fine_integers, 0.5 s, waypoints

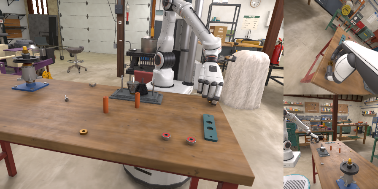R 373 370 -2, 1 0 -100, 97 26 1, 16, tips 24 40 154, 25 93 156, 9 62 105, -14 57 94, -31 56 85. Base. Camera 1264 430 334, -84 -41 -35, -46 89 5
37309,37025,-180,19073,24930,84,1606,2433,3992,15438,2464,9278,15638,914,6178,10549,-1423,5713,9376,-3051,5568,8475,0,0,0

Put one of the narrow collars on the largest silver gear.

37267,37014,-237,19057,24928,81,801,2433,4492,15439,2466,8552,15632,912,6186,10513,-1433,5675,9309,-2960,5575,8467,5,-15,0
